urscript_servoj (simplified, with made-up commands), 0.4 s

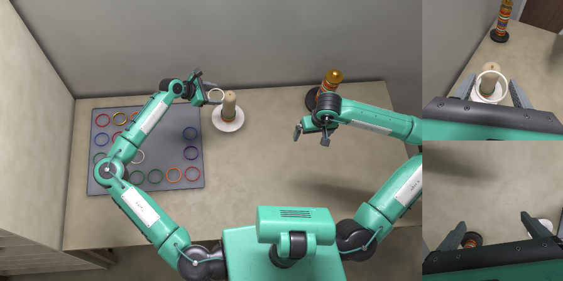R joints 121 52 -94 119 -64 98 -111, 451 -218 1071, 0 0 -100, 0 100 0, 110. L joints 94 39 -89 81 133 -54 127, 707 90 1015, 12 -81 -58, -99 -14 -1, 67. Torso joints 527. Base. Camera -56 220 2281, 41 -6 -91, -15 -99 0
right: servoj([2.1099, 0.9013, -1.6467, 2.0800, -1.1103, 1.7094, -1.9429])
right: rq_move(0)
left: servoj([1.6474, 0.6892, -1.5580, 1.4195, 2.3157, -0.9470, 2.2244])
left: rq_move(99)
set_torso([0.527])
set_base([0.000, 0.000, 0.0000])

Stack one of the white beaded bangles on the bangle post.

right: servoj([2.1118, 0.9010, -1.6453, 2.0794, -1.1077, 1.7108, -1.9424])
left: servoj([1.6504, 0.5632, -1.5737, 1.3454, 2.3210, -0.9245, 2.2276])
left: rq_move(124)
set_torso([0.526])
set_base([0.000, 0.000, -0.0005])
